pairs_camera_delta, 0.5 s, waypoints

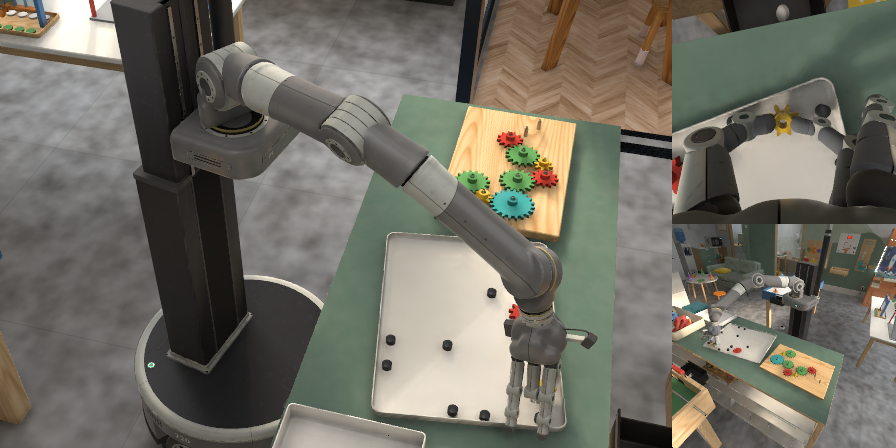R 400 311 1616, 22 82 53, -49 56 -67, 18, tips 0 -23 157, 30 110 169, 0 18 159, -30 111 168. Base. Camera 1350, 0 -74 -67

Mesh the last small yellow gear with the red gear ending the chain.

position x=+7 y=-89 z=-4 rotation rx=-0.1 ry=-4.7 rz=-4.5 grip=-15 thumb thumb_x=+0 thumb_y=+5 thumb_z=-2 index index_x=+0 index_y=-5 index_z=+3 middle middle_x=+0 middle_y=-7 middle_z=-3 ring ring_x=+0 ring_y=-3 ring_z=+2 | base forward=+0 left=+0 turn_left=+0.0
